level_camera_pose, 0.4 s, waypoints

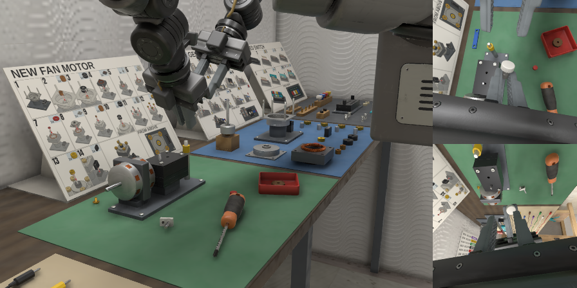R -31 127 881, -43 77 -47, 87 21 -45, 29. L -59 178 830, 14 79 60, 81 25 -52, 10. Base. Camera 345, 0 26 96, 100 1 0
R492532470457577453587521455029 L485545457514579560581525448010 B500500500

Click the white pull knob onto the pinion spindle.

L486542461515576563587521455000
